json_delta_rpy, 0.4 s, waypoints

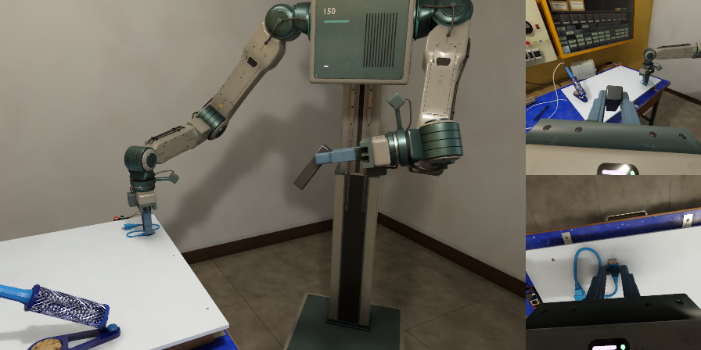R 469 -544 21, 0 0 -100, 74 67 0, 23. L 656 -8 320, 8 -98 -19, -99 -5 -14, 22. Camera 1426 121 524, -91 -30 -29, -31 95 -1

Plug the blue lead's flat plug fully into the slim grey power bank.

{"right": {"position": {"x": 1.5, "y": -1.4, "z": 0.6}, "rotation": {"roll": 0.1, "pitch": 0.1, "yaw": 1.0}, "grip": 0.17}, "left": {"position": {"x": -0.2, "y": 0.0, "z": 0.3}, "rotation": {"roll": -0.1, "pitch": -0.1, "yaw": 0.0}, "grip": 0.00}}
